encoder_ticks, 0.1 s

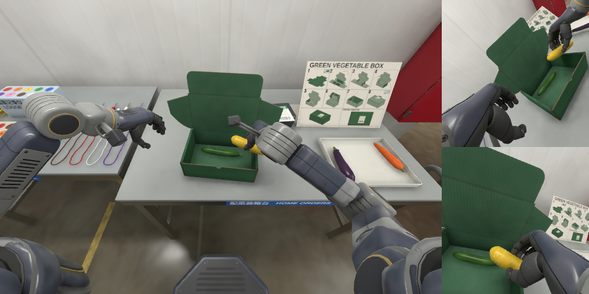R joints 35 54 -71 120 18 -99 82, 491 -94 160, 24 27 -93, 91 -38 12, 26, tips 15 25 124, 21 66 125, 4 66 125, -13 64 122, -27 63 109. L joints 72 74 -68 117 77 -70 8, 463 208 213, 15 -9 -98, -84 52 -17, 45, tips 15 -17 124, 21 -77 125, 4 -76 125, -13 -77 121, -28 -79 110. Torso joints 512. Base. Head 0 50. Camera 110 0 589, 64 0 -77, 0 -100 0
2443,2660,1244,3408,2250,920,2983,26,15,25,124,21,66,125,4,66,125,-13,64,122,-27,63,109,2863,2889,1274,3377,2928,1253,2142,45,15,-17,124,21,-77,125,4,-76,125,-13,-77,121,-28,-79,110,512,0,0,2048,2048,2616

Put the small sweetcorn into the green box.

2358,2701,1242,3332,2292,961,2953,12,14,39,121,21,58,123,4,63,124,-13,62,121,-27,63,109,2863,2888,1273,3377,2928,1253,2142,44,15,-17,124,21,-77,125,4,-76,125,-13,-77,121,-28,-79,110,513,0,0,2048,2048,2615
